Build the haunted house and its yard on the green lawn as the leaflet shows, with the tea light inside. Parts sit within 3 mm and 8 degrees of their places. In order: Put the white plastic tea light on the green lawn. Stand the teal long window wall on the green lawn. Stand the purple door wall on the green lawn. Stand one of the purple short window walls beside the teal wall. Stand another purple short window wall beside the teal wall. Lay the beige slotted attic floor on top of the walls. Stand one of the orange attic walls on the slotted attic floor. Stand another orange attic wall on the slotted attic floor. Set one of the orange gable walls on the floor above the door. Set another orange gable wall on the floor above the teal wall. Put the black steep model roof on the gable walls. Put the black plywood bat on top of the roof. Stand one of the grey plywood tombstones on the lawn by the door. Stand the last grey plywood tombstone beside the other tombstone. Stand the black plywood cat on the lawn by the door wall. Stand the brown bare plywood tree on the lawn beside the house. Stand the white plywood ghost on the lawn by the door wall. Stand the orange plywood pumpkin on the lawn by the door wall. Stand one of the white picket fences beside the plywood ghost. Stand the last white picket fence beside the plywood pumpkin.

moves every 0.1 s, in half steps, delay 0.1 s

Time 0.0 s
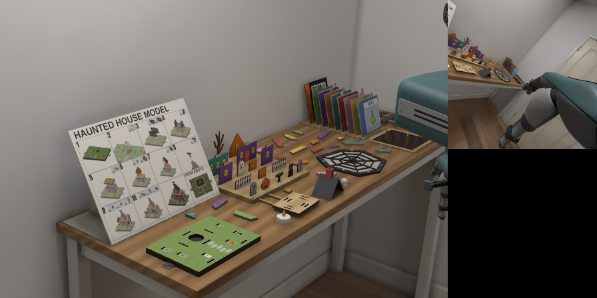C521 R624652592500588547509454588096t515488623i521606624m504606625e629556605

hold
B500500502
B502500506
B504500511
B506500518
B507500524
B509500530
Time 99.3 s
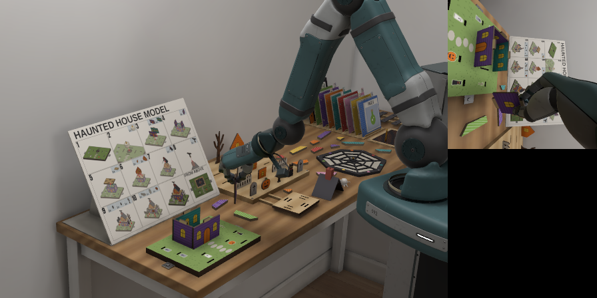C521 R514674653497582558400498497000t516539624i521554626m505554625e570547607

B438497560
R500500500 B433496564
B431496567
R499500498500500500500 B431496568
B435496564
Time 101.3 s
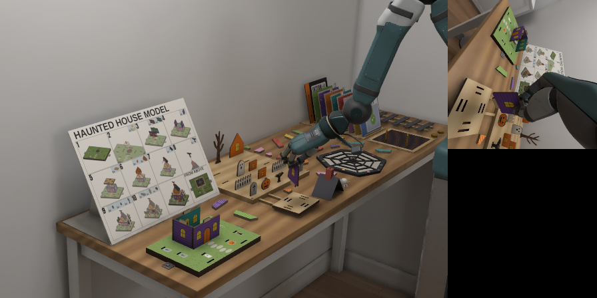C521 R555674688477582553408498462000t516539624i521554626m505554625e623547663

B431502471
B434502474
B439502475
B446502478
B455501483
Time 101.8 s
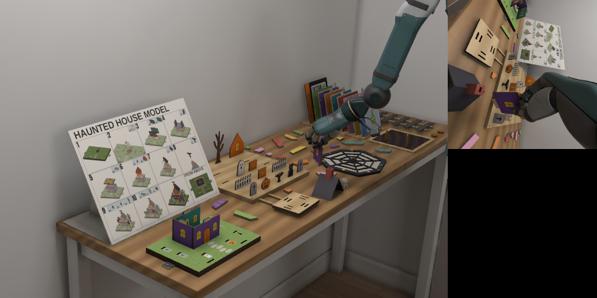C521 R576674728482582555404498471000t516539624i521554626m505554625e642547697

B465501488
B477501492
R499500498 B489501496
hold
hold
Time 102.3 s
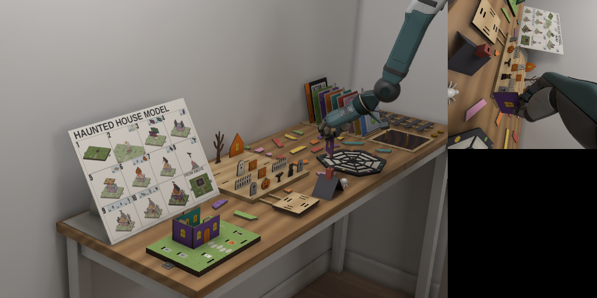C521 R586674743484582555403498474000t516539624i521554626m505554625e652547712

hold
hold
hold
hold
R486500483500496500500 B500500500
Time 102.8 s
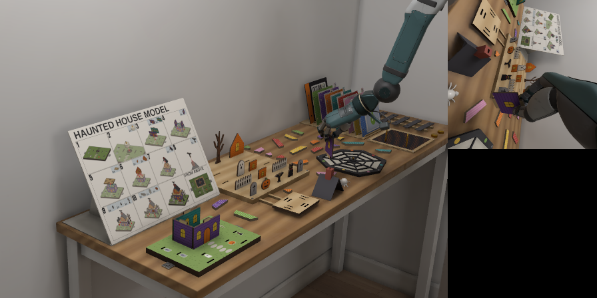C521 R585674742484582555404498474000t516539624i521554626m505554625e652547711

R468500463498490501500
R447498440498484501500
R435498426497482499500
R433498418497480499500
R432498416497480499500
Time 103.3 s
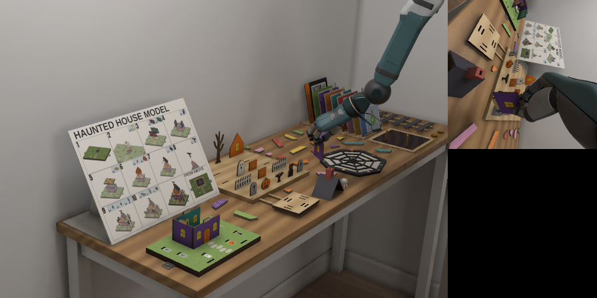C521 R574673730478583552407498463000t516539624i521554626m505554625e649548707

R429498416496482500500
R429500416496484500500
R428498414496484500500
R430498413498484501500
R430498413498484501500
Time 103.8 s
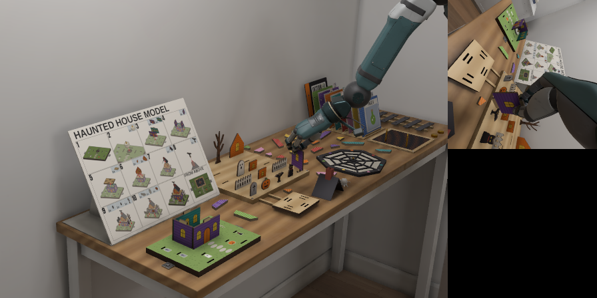C521 R556673709471584546414497450000t516539624i521554626m505554625e642552699

R431498415497486499500
R431498415496488500500
R431498415496488500500
R431498415498488501500
R431498415498488501500
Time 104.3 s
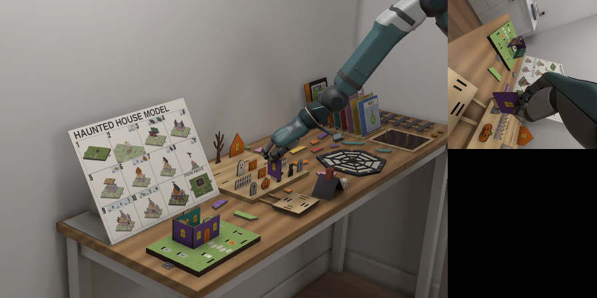C521 R538673688466585540420497440000t516539624i521554626m505554625e634559691

R431498415497490499500
R429498416497490499500
R429498416497490499500
R432498416496492502500
R432498416496492502500
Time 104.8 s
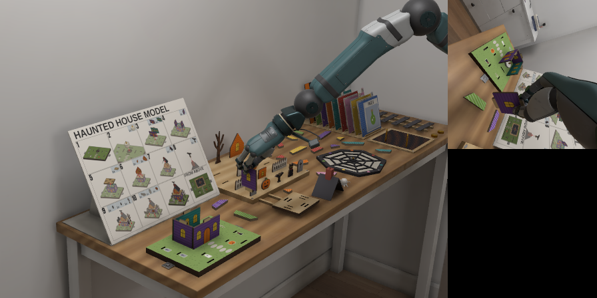C521 R519672667464586535426496433000t516539624i521554626m505554625e626570683

R431498415497492499500
R429498416497492499500
R431498419497494499500
R442500431498494501500
R455500447498496501500
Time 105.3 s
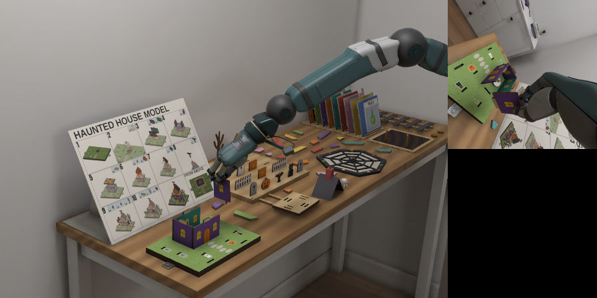C521 R501672646463588531430496428000t516539624i521554626m505554625e618588674

R471500463t501509497i500493497
R479502475498498501500
R488504486
R495506496
hold
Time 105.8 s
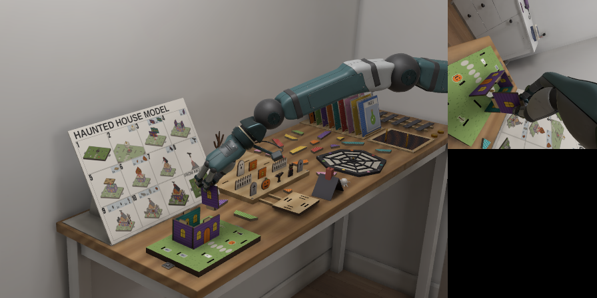C521 R495673639462588529432495427000t516539624i521553625m505554625e615604671

hold
hold
hold
R502506499500498504500
R502512499
R502514499
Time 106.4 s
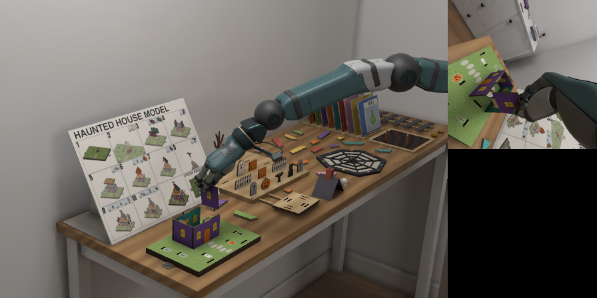C521 R495673639461587529432494427000t516539624i521553625m505554625e615603671

R500512500
R496508502
R496504505501500502500
R497506504
R500510500
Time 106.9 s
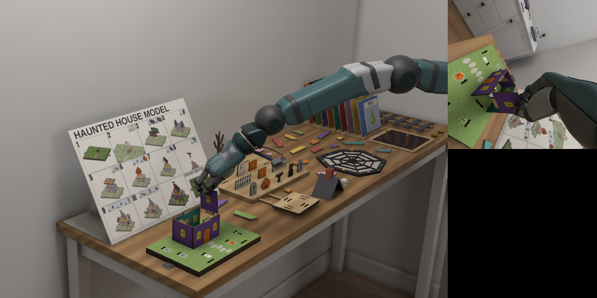C521 R495676639460587529433493426000t516539624i521553625m505554625e614605671

R504512498504496503500
R504512495506492506500
R506510494507490510500
R506514494507490510500
R505520497506492506500
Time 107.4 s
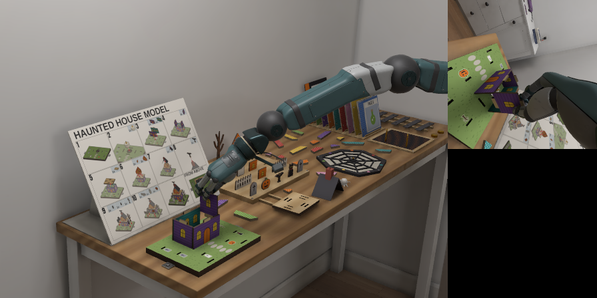C521 R495679639455584530436493423000t516539624i521553625m505554625e615604670

R504526498505496504500
R501528497
R501528497
R500522500500500500500
R500512500
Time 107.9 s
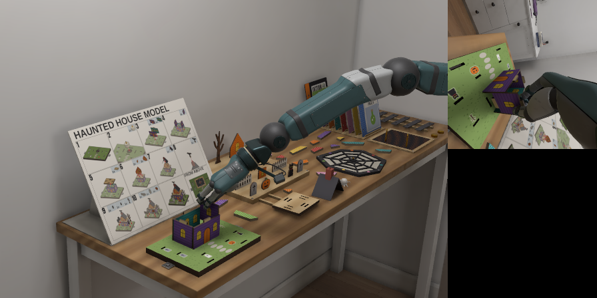C521 R496685638451581531439494421000t516539624i521553625m505554625e614607670

hold
hold
hold
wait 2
R500502500
R497504499503498501500
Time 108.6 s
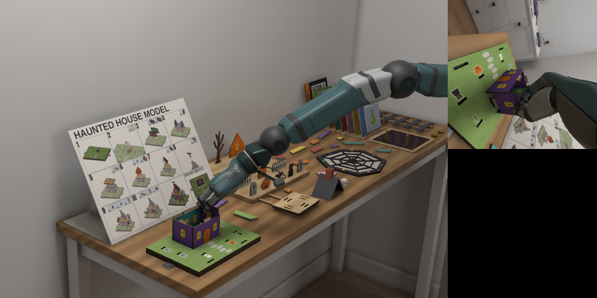C521 R496687638451581531439494421000t516539624i521553625m505554625e614608670

R497508499
R499508498
R500506500
R500508500
R500510500
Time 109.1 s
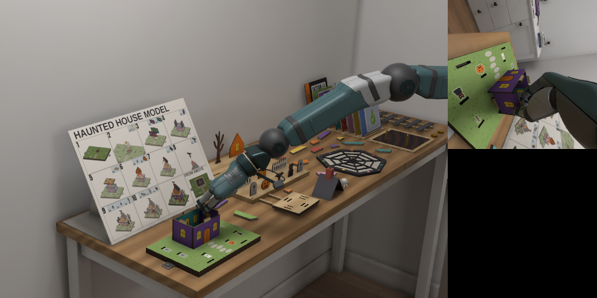C521 R495688638450581532440494420000t516539624i521553625m505554625e614610670

R500510500
R500508500
R500508500
R500506500
hold
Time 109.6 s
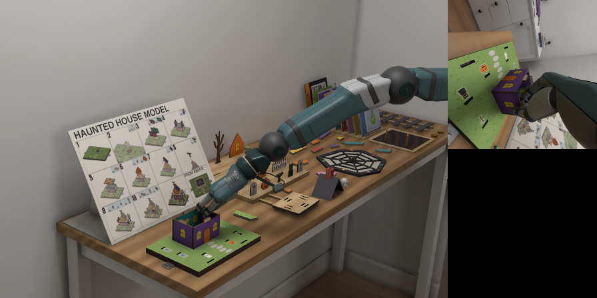C521 R495690638450581532440494420000t516539624i521553625m505554625e614612670

Rt502509497i499494498
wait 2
Rt501504499i500497499m500498499
Rt500499500i501500500m500499500
Rt500498500i500502500m500502500
Rt500496500i500504500m500505500
Rt500494500i500507500m500507500
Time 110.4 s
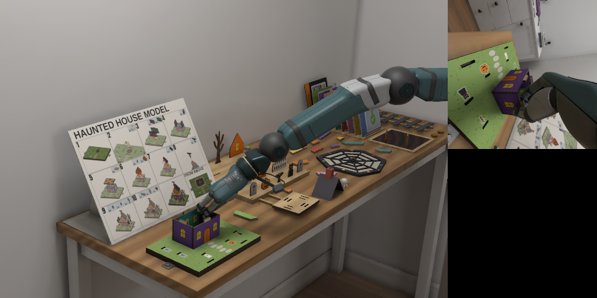C521 R496691638450581532440494420002t515537625i521554626m505555625e614612670

Rt500495500i500506500
Rt500498500
hold
R500488500
R500468500
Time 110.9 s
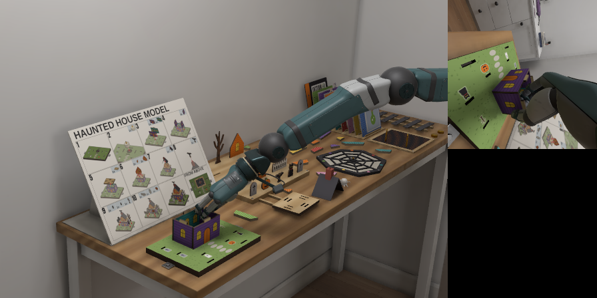C521 R495691638450581532440495420014t515532625i521561625m505562625e614612670

R500452500
R502448499
R500454500
R500468500
R500484500
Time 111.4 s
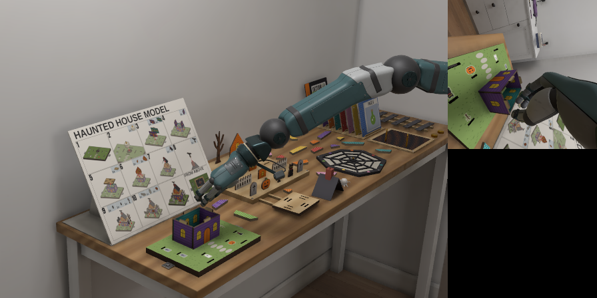C521 R495681638450581532440494420014t515532625i521561625m505562625e615604670

hold
hold
R500500500
hold
hold
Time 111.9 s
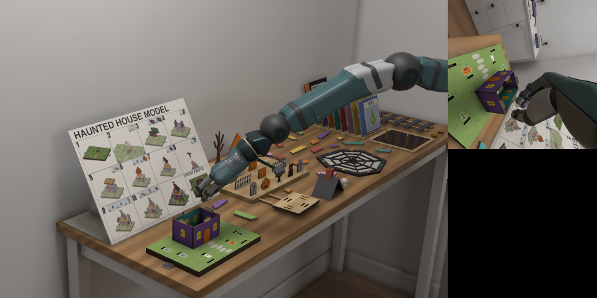C521 R495678638450581532440494420014t515532625i521561625m505562625e615603670

hold
hold
R514500517496506497500
R530500538493512495500
R545496562488518491500
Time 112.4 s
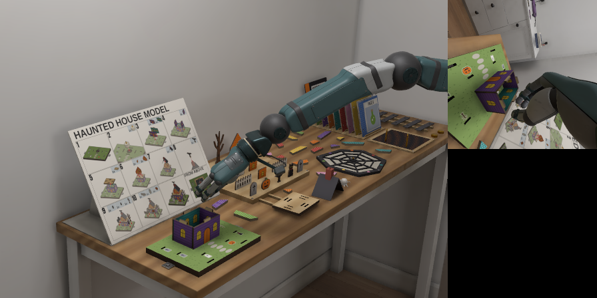C521 R496679639451581532439494421014t515532625i521561625m505562625e615601670

R555496577487522489500
R561498583484526488500
R560500586483528486500
R560500586483528486500
R561498587484528488500
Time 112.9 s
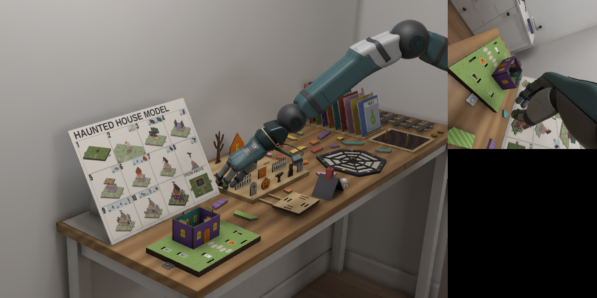C521 R511678657464589529424491435014t515532625i521561625m505562625e620582678

R561498587484530488500
R561498587484530488500
R559500588485530490500
R559500587485530490500
R558498585484532491500
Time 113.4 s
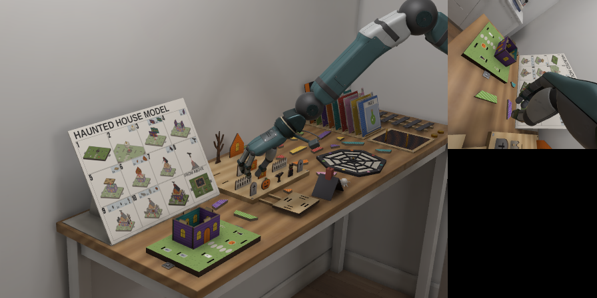C521 R527678678480595523409491459014t515532625i521561625m505562625e626569688

R559498584484532491500
R558500582486532492500
R556500581486532492500
R556500581487532493500
R555500580485532494500
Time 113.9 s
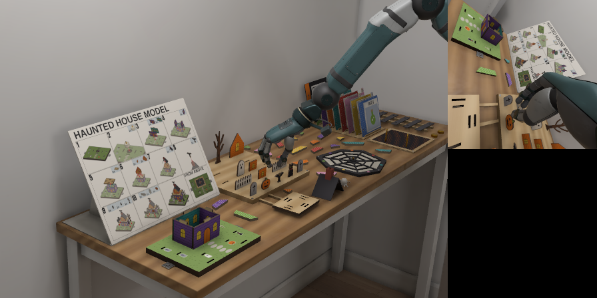C521 R543678699492599513401494487014t515532625i521561625m505562625e632561697

R554500578485532494500
R553498576487532493500
R544500565490526494500
R534500550492520498500
R523502533495514498500
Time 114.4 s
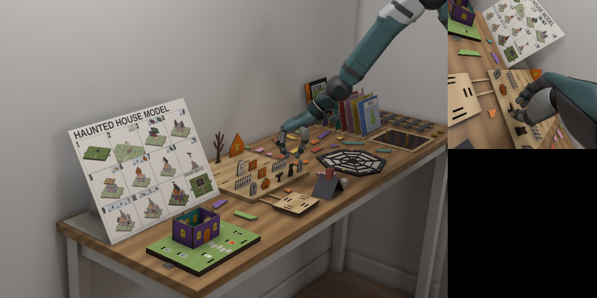C521 R556678716499600503401499515014t515532625i521561625m505562625e638556705

R514500522497510499500
hold
R503498505
hold
hold
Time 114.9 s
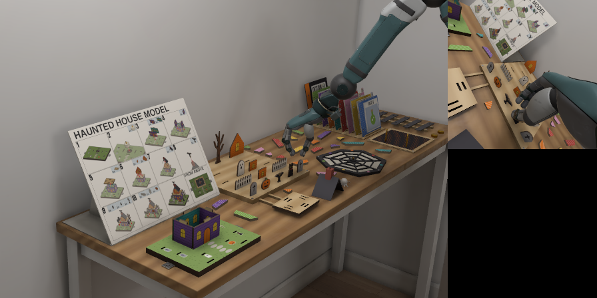C521 R560678721500600500403500522014t515532625i521561625m505562625e640555707

Rt500494500i500506500m500506500
Rt500482500i500518500m500517500
Rt500471500i500528500m500524500
Rt500465499i500534500m500528501
Rt500472498i500524499m500528500
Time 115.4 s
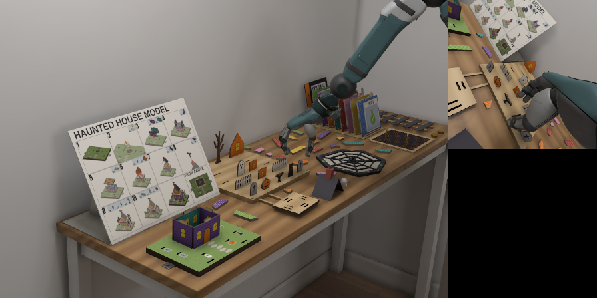C521 R560678721500600500403500522057t515511625i521585626m504582626e640555707

Rt500483498i500514498m500520499
hold
hold
Ri500502499
hold
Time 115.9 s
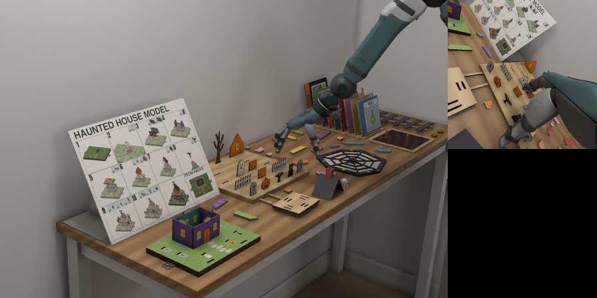C521 R560678721500600500403500522096t515488623i521605624m504606625e640555707

B506500500
B515500501
B527500502
B538500504
B548500505
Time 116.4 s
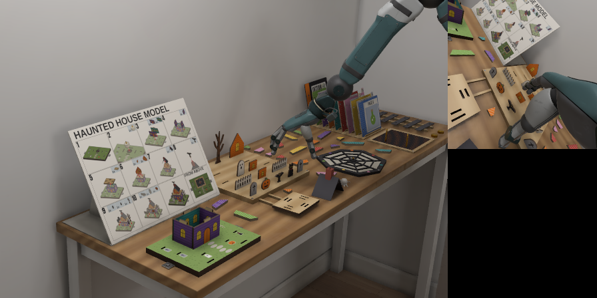C521 R555678715500600500402500522096t515488623i521606624m504606625e636555702

B556500505
B563500505
B568500506
B570501507
B570501507
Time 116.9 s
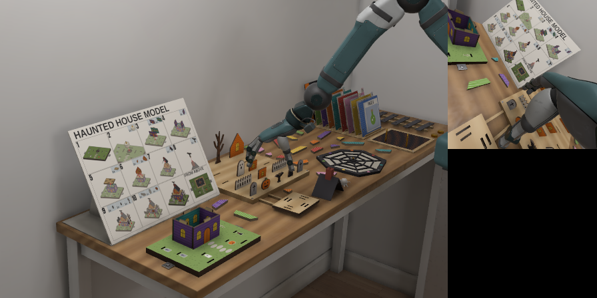C521 R536678688500600500402500520096t515488623i521606624m504606625e618555678

B569500505
B567500504
B562500505
B555500506
B546500504
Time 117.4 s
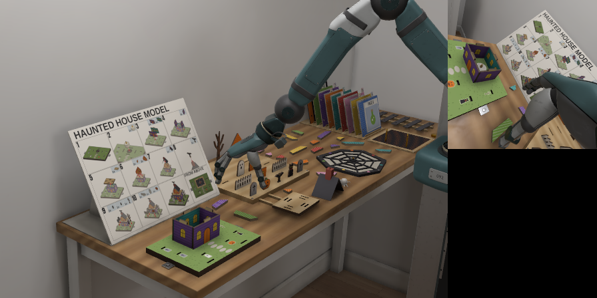C521 R515678658500600500402500518096t515488623i521606624m504606625e598555649

B536500504
B525500503
B514500501
hold
hold
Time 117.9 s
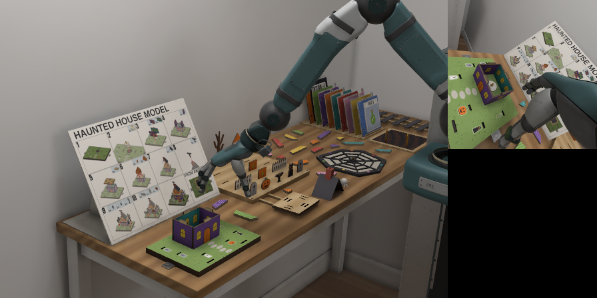C521 R506678645500600500401500517096t515488623i521606624m504606625e588555634

hold
hold
hold
hold
hold
hold
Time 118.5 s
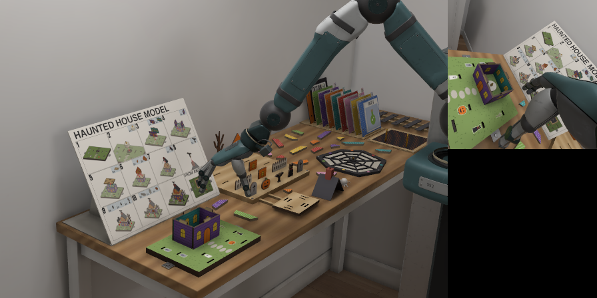C521 R507678645500600500402500517096t515488623i521606624m504606625e588555635

R518504514500504500500
R536510529500508500500
R557516544500512500500
R568522554500514500500
R575524559502516499500
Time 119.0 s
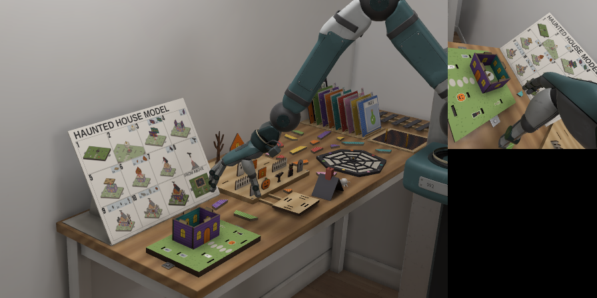C521 R515681651500600500403500523096t515488623i521606624m504606625e589554637

R577522563502516499500
R576522561500518500500
R576524561500520500500
R577524563499520498500
R578524565501520497500
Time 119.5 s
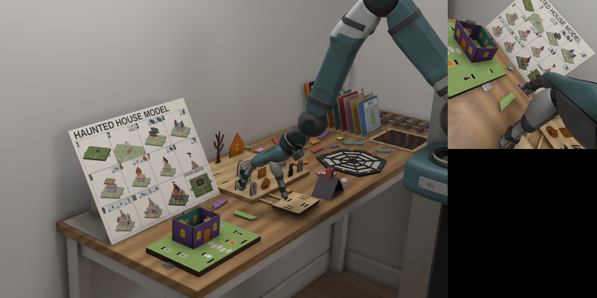C521 R534687666499600500408499539096t515488623i521606624m504606625e593553645

R578524565502522499500
R574522562500522500500
R564518554500520500500
R549516543502514499500
R533514526502508499500
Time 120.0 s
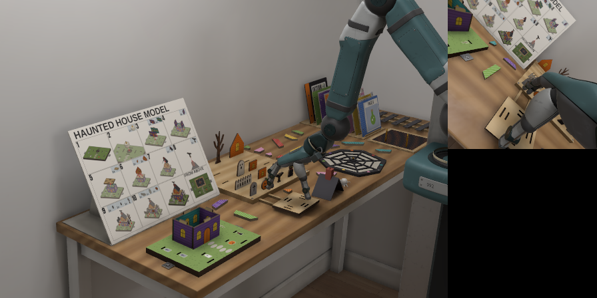C521 R552692680500600500416500555096t515488623i521606624m504606625e596554655

R519514515499506498500
R508508507
hold
hold
hold
hold
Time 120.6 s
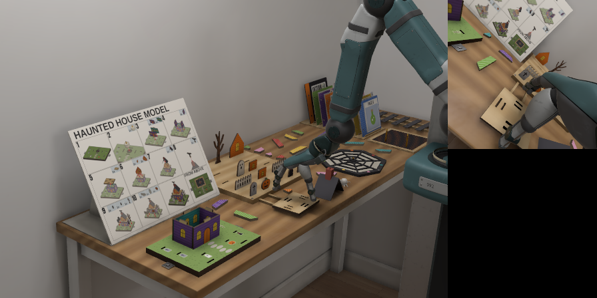C521 R555694683500600500418500558096t515488623i521606624m504606625e597556658

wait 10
R501524497
R501546497
R501548497
R499532498
hold
